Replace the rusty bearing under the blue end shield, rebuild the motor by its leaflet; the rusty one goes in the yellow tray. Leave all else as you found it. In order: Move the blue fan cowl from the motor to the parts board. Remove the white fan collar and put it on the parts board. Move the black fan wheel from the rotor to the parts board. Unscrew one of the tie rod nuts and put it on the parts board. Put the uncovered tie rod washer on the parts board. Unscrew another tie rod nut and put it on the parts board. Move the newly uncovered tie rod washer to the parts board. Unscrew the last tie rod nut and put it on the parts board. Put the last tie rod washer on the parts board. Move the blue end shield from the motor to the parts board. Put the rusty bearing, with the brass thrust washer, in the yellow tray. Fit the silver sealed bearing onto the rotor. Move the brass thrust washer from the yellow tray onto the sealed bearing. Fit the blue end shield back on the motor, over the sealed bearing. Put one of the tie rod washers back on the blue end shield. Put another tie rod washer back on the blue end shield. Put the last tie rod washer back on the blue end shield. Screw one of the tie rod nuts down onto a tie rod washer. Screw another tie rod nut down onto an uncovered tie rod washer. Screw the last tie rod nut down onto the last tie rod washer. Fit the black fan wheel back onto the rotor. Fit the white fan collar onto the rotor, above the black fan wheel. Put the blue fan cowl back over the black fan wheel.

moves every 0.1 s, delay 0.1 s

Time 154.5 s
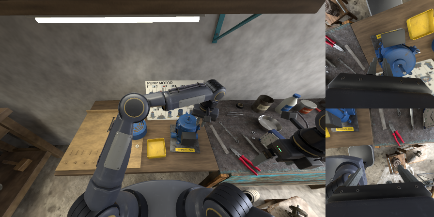C546 R596603286500600500600500504104e600562210 L553626343500600500407500538016e478567317

L499499499500500500484
hold
hold
hold
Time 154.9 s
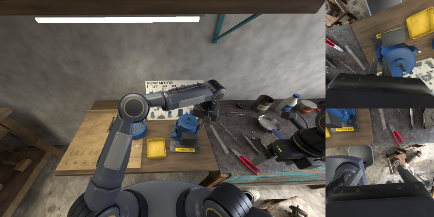C546 R596603286500600500600500504104e600562210 L553626343499600500407499538009e479567317

hold
hold
L500499498500488499500
L500499498500466500500
L500499498500450500500
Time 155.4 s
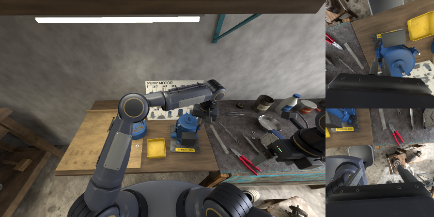C546 R596603286500600500600500504104e600562210 L553626343499600500402499518009e479566316

L500499498500444500500e502495495
L500499498500443499500
L500499498500444499500
L501499498500443500500
